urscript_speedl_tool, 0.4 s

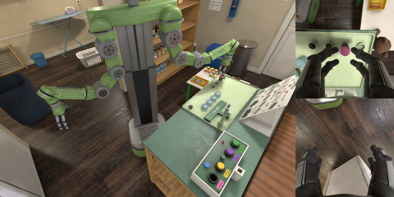R -622 746 615, 0 100 0, 13 0 -99, 126, tips 18 -74 147, 18 74 147, -18 74 147, -18 -74 147. L 617 753 1072, 0 100 0, 74 0 68, 30, tips 19 23 147, 18 -24 147, -18 -23 147, -18 23 147. Base. Camera 853, -5 69 72, 100 8 0

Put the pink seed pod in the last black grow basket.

speedl(in_tool([0.000, 0.000, 0.000, 0.00, 0.00, 0.00]), a=5) # right
rq_move(0) # right
set_thumb([0.000, 0.000, 0.000]) # right
set_index([0.000, 0.000, 0.000]) # right
set_middle([0.000, 0.000, 0.000]) # right
set_ring([0.000, 0.000, 0.000]) # right
speedl(in_tool([-0.002, 0.000, 0.017, 0.00, 0.00, 0.00]), a=5) # left
rq_move(193) # left
set_thumb([0.000, 0.000, 0.000]) # left
set_index([0.000, 0.000, 0.000]) # left
set_middle([0.000, 0.000, 0.000]) # left
set_ring([0.000, 0.000, 0.000]) # left
set_base([0.000, 0.000, 0.000])
